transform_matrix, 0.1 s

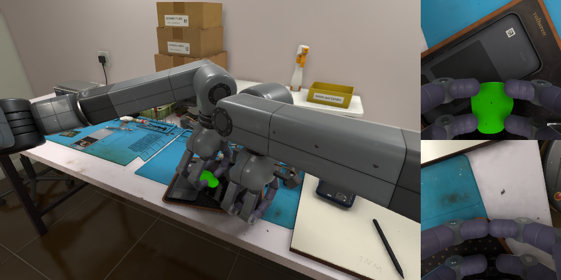R 550 170 6, 0 0 -100, -99 -10 0, 0, tips 22 -10 155, 22 7 156, -22 14 156, -22 -14 156. L 546 328 15, -1 12 -99, 99 10 0, 24, tips 22 22 155, 22 -21 155, -22 -23 156, -22 24 156. Camera 219 -45 422, 59 63 -50, 73 -68 1
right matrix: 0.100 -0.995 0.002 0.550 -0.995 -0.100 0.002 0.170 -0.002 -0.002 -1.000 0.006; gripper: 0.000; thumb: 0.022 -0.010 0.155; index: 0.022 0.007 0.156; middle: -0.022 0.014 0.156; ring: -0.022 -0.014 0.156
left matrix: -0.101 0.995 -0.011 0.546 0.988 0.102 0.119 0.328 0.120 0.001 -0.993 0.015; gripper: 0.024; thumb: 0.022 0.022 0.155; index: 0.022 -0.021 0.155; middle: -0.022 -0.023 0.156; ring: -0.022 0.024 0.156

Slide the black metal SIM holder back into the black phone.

right matrix: 0.091 -0.996 -0.004 0.549 -0.996 -0.092 0.013 0.174 -0.013 0.002 -1.000 0.006; thumb: 0.022 -0.008 0.155; index: 0.022 0.005 0.155; middle: -0.022 0.010 0.154; ring: -0.022 -0.011 0.155
left matrix: -0.101 0.995 -0.011 0.546 0.988 0.102 0.121 0.328 0.121 0.001 -0.993 0.014; gripper: 0.009; thumb: 0.022 0.021 0.154; index: 0.022 -0.017 0.154; middle: -0.022 -0.016 0.154; ring: -0.022 0.017 0.154
